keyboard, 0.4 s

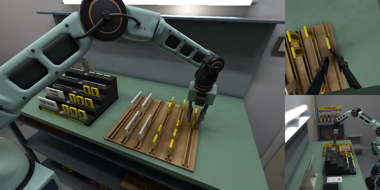R 241 438 499, 7 99 15, 92 -1 -39, 30. Base. Camera 505, 0 53 85, 100 -1 0

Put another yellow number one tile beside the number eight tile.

> f1 x30
